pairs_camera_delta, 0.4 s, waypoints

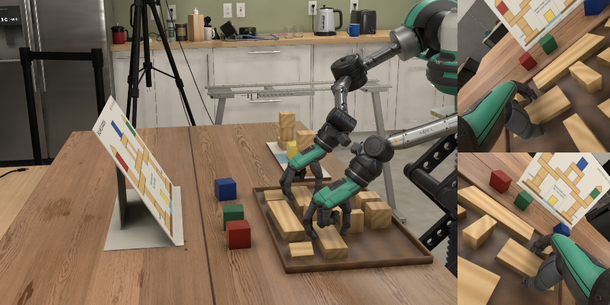R 201 112 1567, 2 96 27, -100 4 -7, 55, tips 15 11 124, 24 82 126, 6 82 126, -10 40 66, -21 39 59. L 227 181 1323, 2 96 28, 100 -4 7, 55, tips 15 -11 125, 23 -82 125, 6 -82 125, -10 -40 66, -21 -39 59. Base. Camera 580, -2 -96 -28

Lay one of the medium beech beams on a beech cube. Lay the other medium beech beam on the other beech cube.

R: position x=+1 y=+7 z=+2 rotation rx=+0.2 ry=+0.6 rz=-0.2 grip=-22 thumb thumb_x=+0 thumb_y=+4 thumb_z=+0 index index_x=+0 index_y=-7 index_z=+0 middle middle_x=+0 middle_y=-6 middle_z=+0 ring ring_x=+0 ring_y=+0 ring_z=+0 little little_x=+0 little_y=+0 little_z=+0 | L: position x=+0 y=+6 z=+2 rotation rx=+0.2 ry=+0.5 rz=-0.1 grip=-22 thumb thumb_x=+0 thumb_y=-7 thumb_z=+0 index index_x=+0 index_y=+5 index_z=+0 middle middle_x=+0 middle_y=+5 middle_z=+0 ring ring_x=+0 ring_y=+0 ring_z=+0 little little_x=+0 little_y=+0 little_z=+0 | base forward=+0 left=+0 turn_left=+0.0
